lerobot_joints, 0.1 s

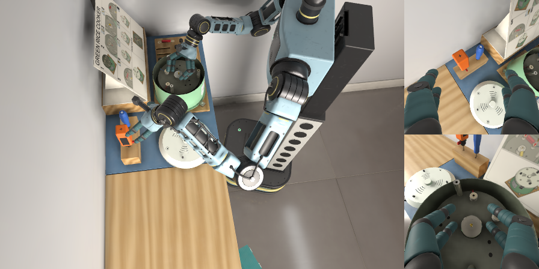R joints 17 13 -31 107 42 -73 64, 480 20 931, 31 64 -71, 90 -44 0, 54, tips 19 -35 131, 19 35 131, -19 35 131, -19 -35 131. L joints 16 53 7 118 61 -92 96, 508 349 1079, 55 -16 -82, -28 -96 0, 112, tips 19 66 131, 19 -66 131, -19 -66 131, -19 66 131. Torso joints 750. Base. Camera 237 772 1971, 7 -42 -90, -98 -20 2
{"right_j1.pos": 17.1, "right_j2.pos": 13.4, "right_j3.pos": -30.9, "right_j4.pos": 107.4, "right_j5.pos": 41.8, "right_j6.pos": -73.5, "right_j7.pos": 63.9, "right_grip.pos": 49, "right_thumb_x.pos": 18.6, "right_thumb_y.pos": -35.2, "right_thumb_z.pos": 131.0, "right_index_x.pos": 18.6, "right_index_y.pos": 35.4, "right_index_z.pos": 131.1, "right_middle_x.pos": -18.6, "right_middle_y.pos": 35.1, "right_middle_z.pos": 130.8, "right_ring_x.pos": -18.6, "right_ring_y.pos": -34.9, "right_ring_z.pos": 131.0, "left_j1.pos": 16.1, "left_j2.pos": 53.1, "left_j3.pos": 6.6, "left_j4.pos": 118.0, "left_j5.pos": 61.2, "left_j6.pos": -91.6, "left_j7.pos": 95.7, "left_grip.pos": 100, "left_thumb_x.pos": 18.5, "left_thumb_y.pos": 66.1, "left_thumb_z.pos": 131.1, "left_index_x.pos": 18.6, "left_index_y.pos": -66.1, "left_index_z.pos": 131.1, "left_middle_x.pos": -18.6, "left_middle_y.pos": -66.0, "left_middle_z.pos": 131.1, "left_ring_x.pos": -18.6, "left_ring_y.pos": 66.1, "left_ring_z.pos": 131.1, "t1.pos": 750.3, "forward.pos": 0.0, "left.pos": 0.0, "turn_left.pos": 0.0}

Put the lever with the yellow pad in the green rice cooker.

{"right_j1.pos": 18.0, "right_j2.pos": 14.6, "right_j3.pos": -28.4, "right_j4.pos": 112.4, "right_j5.pos": 41.4, "right_j6.pos": -78.2, "right_j7.pos": 68.7, "right_grip.pos": 49, "right_thumb_x.pos": 18.6, "right_thumb_y.pos": -35.4, "right_thumb_z.pos": 131.0, "right_index_x.pos": 18.6, "right_index_y.pos": 34.5, "right_index_z.pos": 131.1, "right_middle_x.pos": -18.6, "right_middle_y.pos": 34.9, "right_middle_z.pos": 130.7, "right_ring_x.pos": -18.6, "right_ring_y.pos": -35.0, "right_ring_z.pos": 130.7, "left_j1.pos": 16.1, "left_j2.pos": 53.2, "left_j3.pos": 6.6, "left_j4.pos": 118.0, "left_j5.pos": 61.2, "left_j6.pos": -91.6, "left_j7.pos": 95.7, "left_grip.pos": 100, "left_thumb_x.pos": 18.5, "left_thumb_y.pos": 66.1, "left_thumb_z.pos": 131.0, "left_index_x.pos": 18.6, "left_index_y.pos": -66.2, "left_index_z.pos": 131.0, "left_middle_x.pos": -18.6, "left_middle_y.pos": -66.2, "left_middle_z.pos": 131.0, "left_ring_x.pos": -18.6, "left_ring_y.pos": 66.2, "left_ring_z.pos": 131.0, "t1.pos": 750.3, "forward.pos": -0.1, "left.pos": 0.1, "turn_left.pos": 0.0}
